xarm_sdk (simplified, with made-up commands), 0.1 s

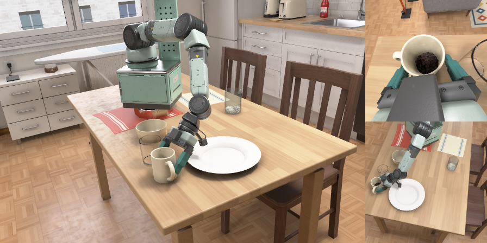R 555 264 49, 61 -40 -68, -55 -84 0, 94. Camera 1432 620 609, -87 -29 -40, -28 96 -7
arm.set_servo_cartesian([554.5, 264.0, 48.6, 179.9, -47.0, -33.0])
arm.set_gripper_position(850)

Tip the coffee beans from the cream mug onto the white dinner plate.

arm.set_servo_cartesian([556.9, 263.0, 46.4, 180.0, -47.0, -33.0])
